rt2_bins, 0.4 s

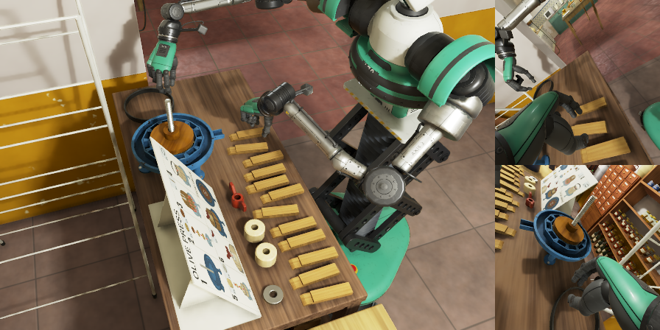R 541 -399 123, 0 0 -100, 71 70 0, 23, tips 15 28 124, 23 65 126, 6 66 125, -10 40 66, -21 39 60. L 365 -133 97, 0 0 -100, -4 100 0, 39, tips 15 -20 124, 23 -73 125, 6 -74 125, -10 -40 66, -22 -39 60. Base. Camera 877 710 1018, -33 -59 -74, -88 47 2

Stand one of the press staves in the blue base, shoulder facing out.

0 128 128 128 128 128 128 194 128 128 128 128 128 128 128 128 128 128 128 128 128 128 128 107 85 98 127 128 86 152 128 128 128 128 128 128 128 128 128 128 128 128 128 128 128 128 128 128
